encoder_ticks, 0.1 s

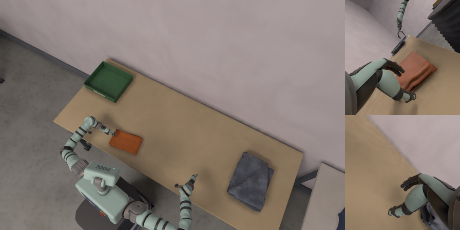R joints 66 105 -74 124 62 -40 72, 479 -383 935, 13 0 -99, 99 3 13, 59, tips 13 4 105, 17 75 105, 4 75 105. L joints 4 55 11 94 141 -95 -47, 399 371 850, 11 -36 -93, -30 88 -38, 55, tips 12 -5 104, 18 -73 105, 3 -73 105. Torso joints 218. Base. Camera 94 -457 2741, 36 25 -90, 60 -80 2
2798,3243,1202,3455,2751,1591,2868,59,13,4,105,17,75,105,4,75,105,2091,2679,2178,3123,3653,968,1516,55,12,-5,104,18,-73,105,3,-73,105,218,0,0,2048

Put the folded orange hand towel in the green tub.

2812,3199,1215,3467,2769,1530,2893,60,13,3,105,17,75,105,4,75,105,2070,2706,2205,3159,3609,1020,1571,56,13,-6,104,18,-73,105,3,-74,105,218,0,0,2048
